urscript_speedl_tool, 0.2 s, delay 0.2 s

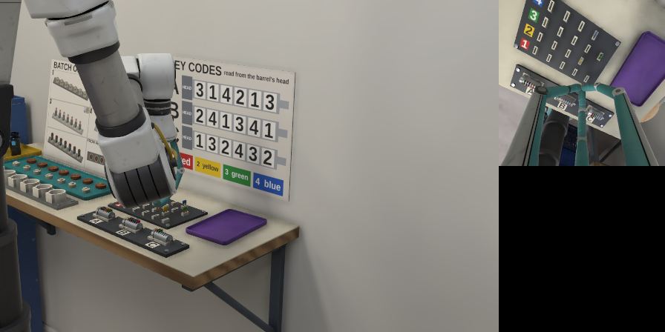R -190 466 1271, 0 100 1, 77 1 -64, 0, tips 0 -7 199, 4 3 199, -5 3 199. Camera 524, 1 28 96, 100 -3 0

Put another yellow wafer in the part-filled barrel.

speedl(in_tool([-0.089, 0.111, 0.001, 0.00, 0.00, 0.00]), a=5)
rq_move(255)
set_thumb([0.000, 0.000, 0.000])
set_index([0.000, 0.000, 0.000])
set_middle([0.000, 0.000, 0.000])
